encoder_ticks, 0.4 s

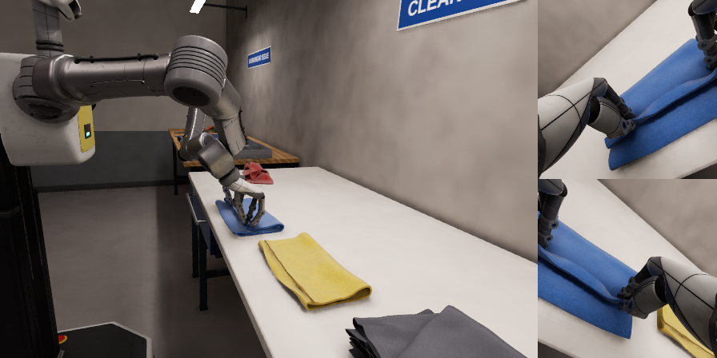R joints 83 61 -102 114 -140 55 -86, 577 -208 856, 0 0 -100, 100 0 0, 1, tips 17 38 135, 27 53 135, 8 58 137, -11 54 132. L joints 97 26 -122 115 37 -64 135, 577 -22 855, 0 1 -100, -100 0 0, 0, tips 17 -40 134, 22 -57 136, 6 -56 135, -11 -55 132. Torso joints 731. Base. Camera 310 -1114 1227, 33 91 -24, 94 -33 3
2988,2739,891,3341,458,2674,1069,1,17,38,135,27,53,135,8,58,137,-11,54,132,3154,2346,657,3355,2468,1325,3580,0,17,-40,134,22,-57,136,6,-56,135,-11,-55,132,731,0,0,2048

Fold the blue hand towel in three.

2988,2739,891,3341,458,2674,1069,36,14,24,134,25,77,136,7,77,135,-11,77,132,3154,2346,657,3354,2469,1325,3580,37,14,-23,134,25,-77,135,7,-78,135,-11,-77,132,731,0,0,2048
